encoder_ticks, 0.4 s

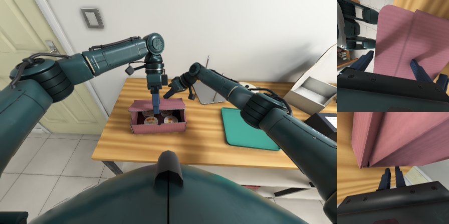R joints 68 8 -69 39 100 -62 -25, 626 8 72, 8 65 -76, -69 58 43, 14. L joints 85 13 -85 67 107 -105 -30, 456 45 177, -45 -3 -89, 89 5 -45, 102. Torso joints 449. Base. Head 0 49. Camera 108 0 534, 66 0 -75, 0 -100 0
2820,2140,1258,2492,3187,1342,1763,14,3014,2199,1078,2813,3267,852,1711,102,449,0,0,2048,2048,2602

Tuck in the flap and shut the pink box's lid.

2804,2149,1256,2524,3179,1360,1766,14,3013,2199,1077,2811,3268,851,1711,102,448,0,0,2048,2048,2602
